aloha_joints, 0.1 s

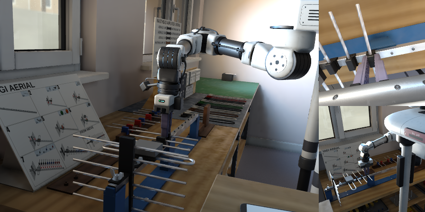R joints 34 98 -95 129 -86 81 94, 562 186 131, -1 0 -100, 1 -100 0, 13. Torso joints 600. Base. Camera 282 1065 410, 32 -92 -21, -94 -34 6
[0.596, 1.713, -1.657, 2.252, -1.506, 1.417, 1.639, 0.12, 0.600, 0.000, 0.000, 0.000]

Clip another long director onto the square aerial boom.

[0.590, 1.701, -1.683, 2.248, -1.530, 1.405, 1.641, 0.00, 0.600, 0.000, 0.000, 0.000]
